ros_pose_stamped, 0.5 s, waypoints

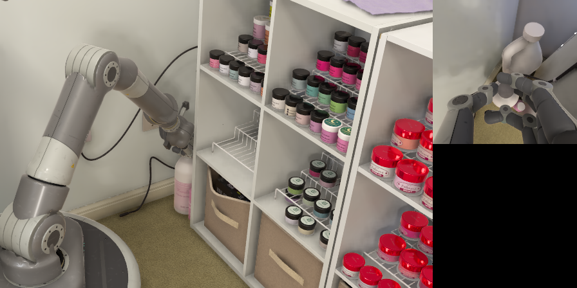R 519 566 259, 40 47 -79, 76 -65 0, 27, tips 0 -25 177, 30 -6 165, 0 26 179, -30 -23 136. Camera 202 -1035 1247, 22 83 -51, 97 -22 6
pose: {position: {x: 0.5193, y: 0.5658, z: 0.2586}, orientation: {x: -0.860, y: -0.393, z: -0.294, w: 0.137}}
gripper: {position: 0.0274}
thumb: {thumb_x: 0.0000, thumb_y: -0.0248, thumb_z: 0.1768}
index: {index_x: 0.0303, index_y: -0.0061, index_z: 0.1651}
middle: {middle_x: 0.0000, middle_y: 0.0259, middle_z: 0.1792}
ring: {ring_x: -0.0303, ring_y: -0.0228, ring_z: 0.1364}

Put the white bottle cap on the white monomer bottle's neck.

pose: {position: {x: 0.5190, y: 0.5665, z: 0.2473}, orientation: {x: -0.872, y: -0.368, z: -0.298, w: 0.128}}
gripper: {position: 0.0127}
thumb: {thumb_x: 0.0000, thumb_y: -0.0137, thumb_z: 0.1735}
index: {index_x: 0.0303, index_y: -0.0055, index_z: 0.1657}
middle: {middle_x: 0.0000, middle_y: 0.0104, middle_z: 0.1744}
ring: {ring_x: -0.0303, ring_y: -0.0230, ring_z: 0.1372}
